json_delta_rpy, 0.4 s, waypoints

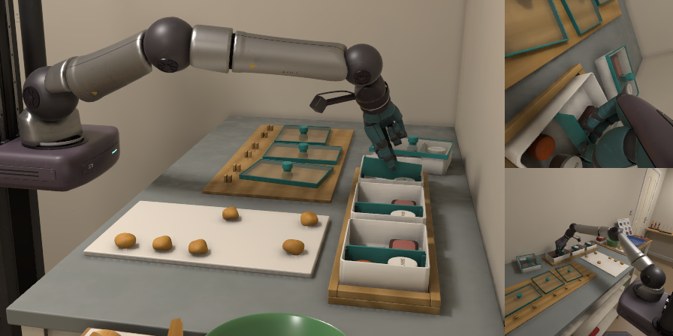R 775 49 925, 42 -10 -90, -9 98 -15, 0, tips 14 40 124, 23 55 125, 6 53 125, -10 43 56, -22 42 51. Base. Camera 790 -1297 1322, -21 93 -30, 98 22 0

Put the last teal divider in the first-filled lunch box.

{"arm": {"position": {"x": -1.0, "y": 0.1, "z": -12.5}, "rotation": {"roll": -0.5, "pitch": -0.1, "yaw": 0.0}, "thumb": {"thumb_x": -0.2, "thumb_y": 12.4, "thumb_z": -4.3}, "index": {"index_x": -0.3, "index_y": -6.1, "index_z": -2.2}, "middle": {"middle_x": -0.6, "middle_y": -6.7, "middle_z": -3.2}, "ring": {"ring_x": -0.1, "ring_y": 0.3, "ring_z": -0.1}, "little": {"little_x": 0.7, "little_y": -0.9, "little_z": 0.4}}, "base": {"forward": 0.0, "left": -0.2, "turn_left": 0.0}}
